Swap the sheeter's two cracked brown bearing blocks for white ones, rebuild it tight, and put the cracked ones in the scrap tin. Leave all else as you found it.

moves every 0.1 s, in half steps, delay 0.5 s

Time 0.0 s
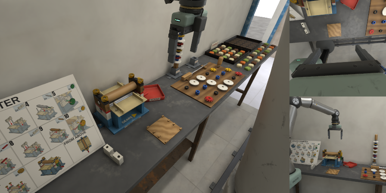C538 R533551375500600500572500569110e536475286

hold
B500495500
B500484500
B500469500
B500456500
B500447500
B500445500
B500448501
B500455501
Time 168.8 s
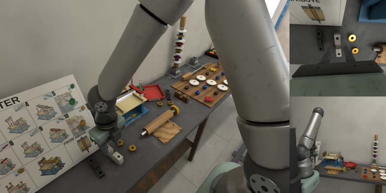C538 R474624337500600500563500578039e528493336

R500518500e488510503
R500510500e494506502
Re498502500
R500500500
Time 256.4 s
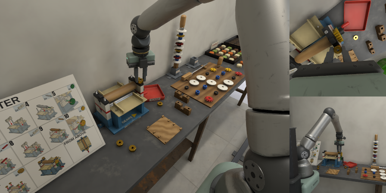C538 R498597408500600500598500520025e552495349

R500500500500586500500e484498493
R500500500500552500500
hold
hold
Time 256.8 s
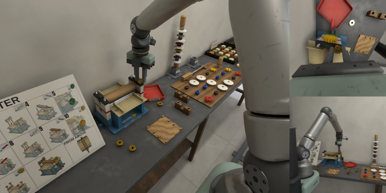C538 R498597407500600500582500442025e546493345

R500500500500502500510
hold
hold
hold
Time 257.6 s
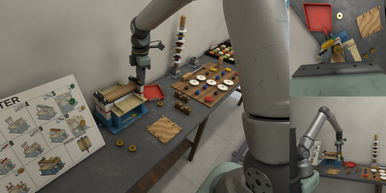C538 R498597407500600500535500406037e542492343

R500482500
R498478496500498500507
R491482475500490500500
R483490451500478500500
R474494426500468500500
R469496412500460500500
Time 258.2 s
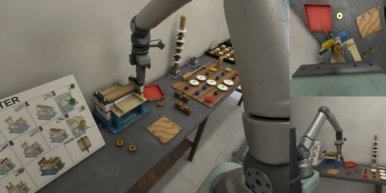C538 R498595407500600500535500406037e543492342

R463500402500458500500
R462508398498458500500
R464520398498458498500
R463532400500458500500
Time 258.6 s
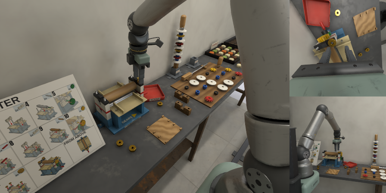C538 R496592400500600500546500411044e543489338

R465546406500458500500e486498491
R471560416500458500500
R476576433498458500500
R481584447498458500500
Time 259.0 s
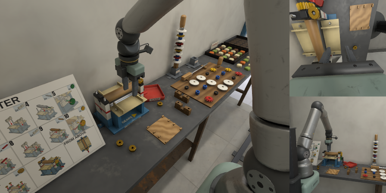C538 R488593377500600500572500431044e543483328

R490580467500458500500
R495566486500460500500
R498548494500466500500
R498530498500474502500
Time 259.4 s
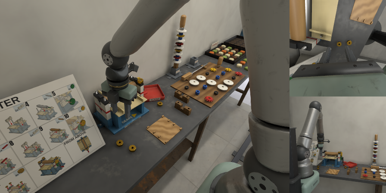C538 R481605357500600500591500458044e539483325

R500514500500484502500
R500504502
R500500500
hold
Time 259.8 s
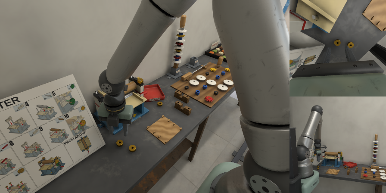C538 R479621351501600500599499488044e531490332

R500502500
R500510500
R500522500
R500538500
R500548500e473528521
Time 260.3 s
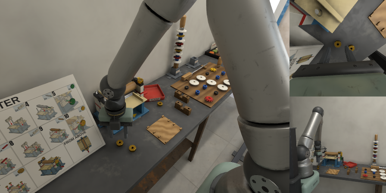C538 R479624351500600500600500498044e529492335

R500544500e477528519
R500532500
R500518500
R500510500
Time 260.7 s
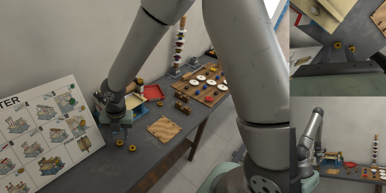C538 R479628351500600500600500498044e527493336

hold
hold
R500500500500500498460
R500500500500500498460
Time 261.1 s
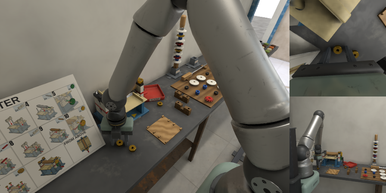C538 R479636351500600500600500498044e522499339

R500500500500500500462
R500500500
hold
hold
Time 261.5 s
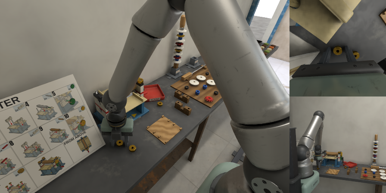C538 R479637351500600500600500498044e521499340

R500492500
R500484500
R500472500
R500462500
R500448500
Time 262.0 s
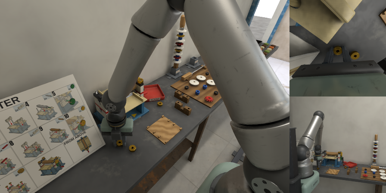C538 R479637351500600500600500498025e521500340

R500436500500498500500
R498422504500484500500
R494410508498466500500
R487400519498450500500e557472489
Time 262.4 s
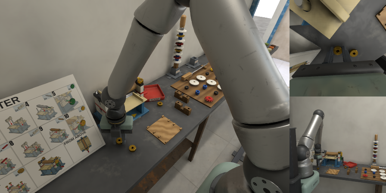C538 R478631351500600500600500498025e525496338

R478398533500438500500e548482497
R467408548500434500500e530496510
R457420562500432500500e513512527
R446438575500432500500e495530548
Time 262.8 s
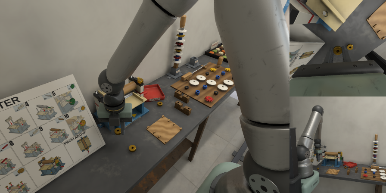C538 R478617351500600500600500507025e532490333

R441458583500434500500e483546561
R439480585500434500500e472558567
R444496579502434500500e467562562
R457512562502444500500e469556550
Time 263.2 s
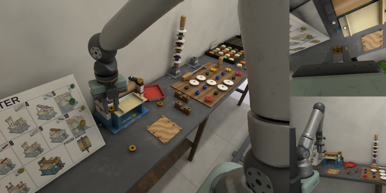C538 R472595360500600500585500552025e542486332

R470524542502458500500
R483528521500476500500
R494524506
R500516502
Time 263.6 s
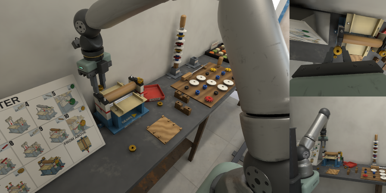C538 R459587378500600500548500588025e539495345

R500510500
R500506498
hold
hold
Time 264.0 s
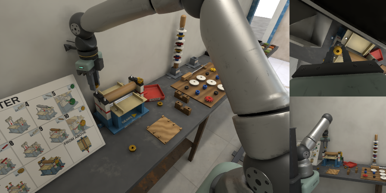C538 R453592386501600500523500597025e533505353

hold
R500502500
R500508500502500502500
R500514500
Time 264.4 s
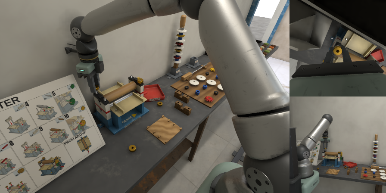C538 R453594385500600500524500597025e533506354

R502516500500500500500
R500514500
R500510500
R500506500
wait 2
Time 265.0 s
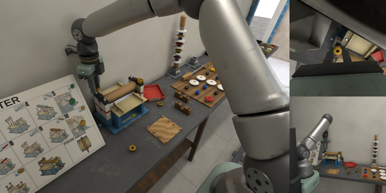C538 R453596386500600501524499597025e533507354

R500504500500500500511
hold
hold
hold
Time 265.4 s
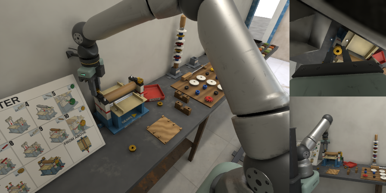C538 R453598386500600501524499597025e532507355

R500494500
R500486500
R500486500500478500500
R500494500500438500500
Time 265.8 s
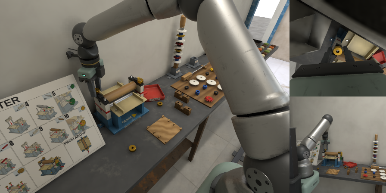C538 R453598386500600501524499597036e532507355

R500498502500408500500e517522525
R500500500500398500500
R500500500500398500500
R500500498500396500500
R500500500500402500500e513526525
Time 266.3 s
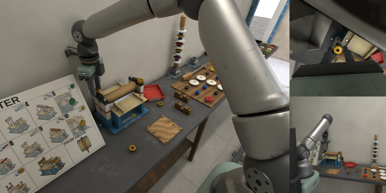C538 R453596385500600501517499599036e533507355

R500502500500414500500
R500502500500438500500
R500500500500472500500
hold
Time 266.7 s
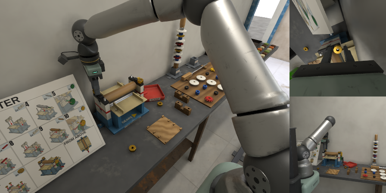C538 R453596386499600500445499584036e536511360

hold
R500500500500500500464
hold
hold
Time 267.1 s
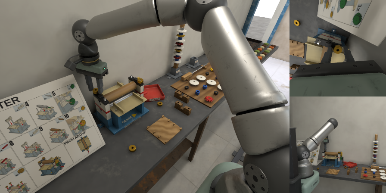C538 R453596385499600500406499534036e539516364

hold
R500500500500522500500
R500500500500560500500
R500500500500588500500e489482483
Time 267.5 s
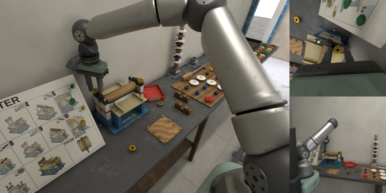C538 R453596386499600500405499532025e539516364

R500500500500600500500
R500500500500606500500
R500500500500608500500e483478479
R500500500500608500500
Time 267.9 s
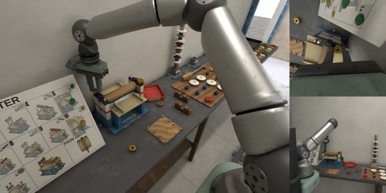C538 R453596386499600500408499538025e539515364

R500500500500608500500
R500500500500608500500
R500500500500606500500e481486479
R500500500500608500500
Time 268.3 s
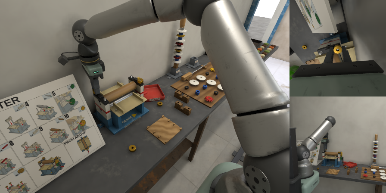C538 R453596386499600500458499591025e536510359

R500500502500608500500
R500500502500608500500
R500500502500608500500e483490479
R500500502500606500500
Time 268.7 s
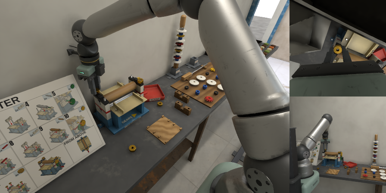C538 R453596386499600501539500592025e532505353

R500500502500608500500
R500500502500608500500
R502500502500608500500e483492479
R502500502500598500500
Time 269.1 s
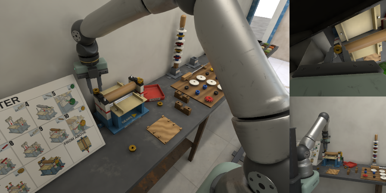C538 R453596385500600500597500523025e527502347

R502500500500582498500
R502500500502560498500
R502500500500536500500
R502500500500520500511
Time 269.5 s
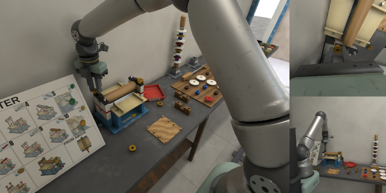C538 R453596385500600500582500443025e522500341

hold
hold
hold
hold
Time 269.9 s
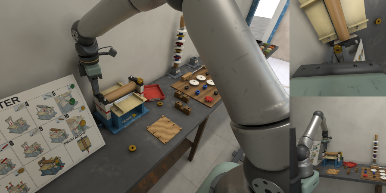C538 R453596386500600500543500410025e520499338

hold
R500500500500456500500e511504515
R500500500500412500500
R500500502500396500500
R498500500500394500500
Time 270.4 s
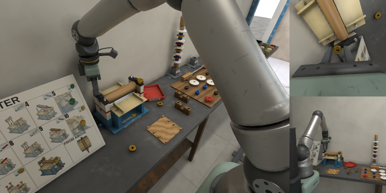C538 R453596386500600500534500406036e520499338

R500500500500392500500e521510525
R500502500500392500500
R500500500500394500500
R500500500500394500500
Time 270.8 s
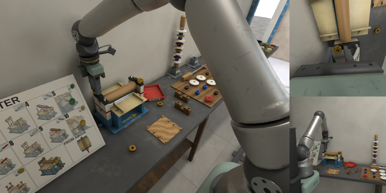C538 R453596386500600500571500429036e522500340

R500500500500392500500e521514527
R500500500500392500500
R500500500500394500500
R500502498500394498500e519520527
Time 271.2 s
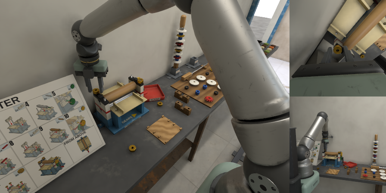C538 R453596386500600500600500505036e526502346

R500500500500392500500
R500500502500392500500
R500500500500394500500
R500502500500394500500e517524525
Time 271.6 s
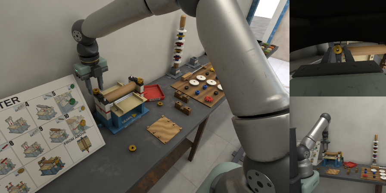C538 R453596386500600500564500577036e530504351

R500500500500392500500
R500500500500394500500
R498500498500404500500
R500500500500420500500e511522519
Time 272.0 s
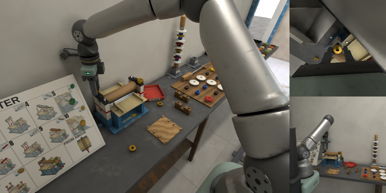C538 R453596386500600500476500597036e535509358

R500500500500454500500
R502500500500486500500
hold
R498500500500500500464
